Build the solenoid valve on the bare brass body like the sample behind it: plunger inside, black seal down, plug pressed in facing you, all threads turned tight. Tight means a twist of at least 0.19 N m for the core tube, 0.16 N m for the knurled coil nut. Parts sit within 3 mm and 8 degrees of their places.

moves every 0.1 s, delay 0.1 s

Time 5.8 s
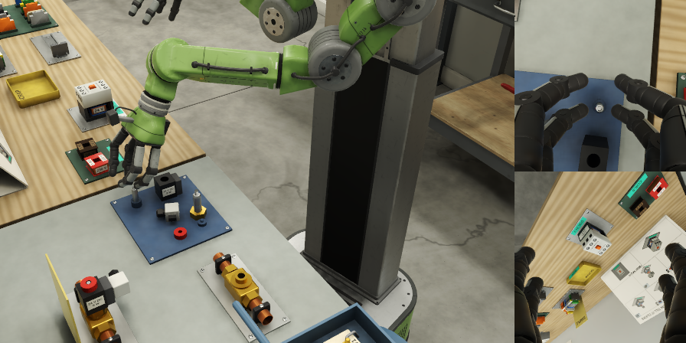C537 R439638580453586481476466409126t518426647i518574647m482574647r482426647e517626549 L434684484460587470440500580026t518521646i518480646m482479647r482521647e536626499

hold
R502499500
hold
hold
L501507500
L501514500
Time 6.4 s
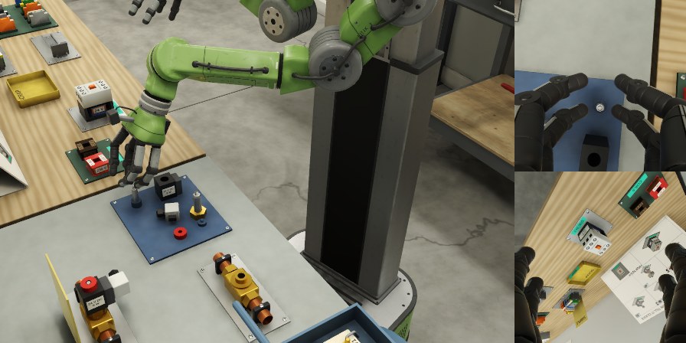C537 R439638581453586481476466409126t518426647i518574647m482574647r482426647e517626549 L435684484460586470440500580026t518521646i518480646m482479647r482521647e537626499

L501516500
L501515500
L502513500
L502510500
L501504500
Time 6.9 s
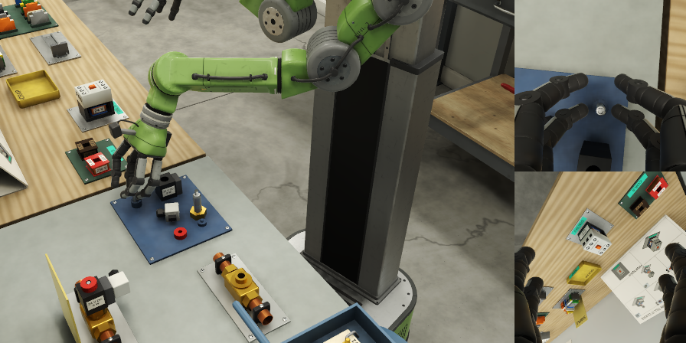C537 R439638581453586481476466409126t518426647i518574647m482574647r482426647e517626549 L435691484460587470440500580026t518521646i518480646m482479647r482521647e536626499

hold
hold
Lt500495500i500504500m500505500r500495500
hold
Lt500495500i500504500m500505500r500495500
Lt500495500i500504500m500505500r500495500
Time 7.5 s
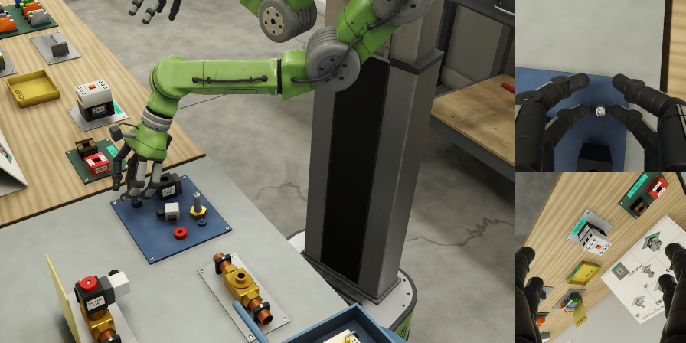C537 R439638581453586481476466409126t518426647i518574647m482574647r482426647e517626549 L434693484460587470440500580022t518519646i518481646m482481647r482519647e536626499

Lt500495500i500504500m500505500r500495500
Lt500495500i500504500m500505500r500495500
Lt500495500i500504500m500505500r500494500
Lt500495500i500504500m500501499r500499499
Lt500495500i500504500m500500499r500500499
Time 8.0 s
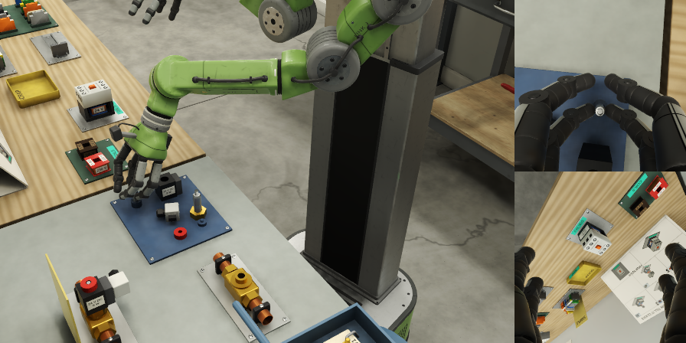C537 R439638581453586481476466409126t518426647i518574647m482574647r482426647e517626549 L434693484460586470440500580007t518511646i518487646m482487647r482513647e536626499

Lt500495500i500505500
Li500505500
Li500505500
Lt500498499i500503499m500504499r500496499
Lt500497498i500505497m500506498r500494498
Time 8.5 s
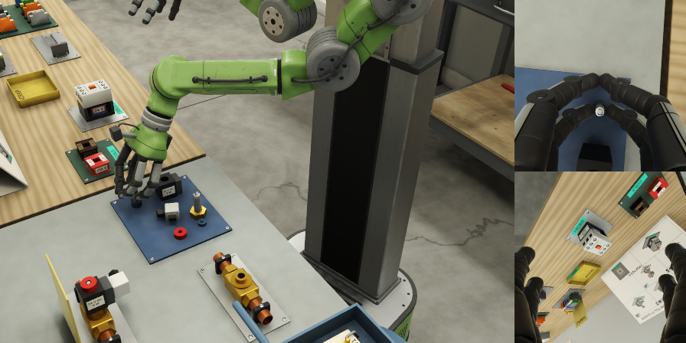C537 R439638581453586481476466409126t518426647i518574647m482574647r482426647e517626549 L435693484460587470440500580000t518506647i518492647m482487647r482513647e536626499

Li500504497
Lt500496498i500505497m500506498r500494498
Li500505498
hold
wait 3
L503487499
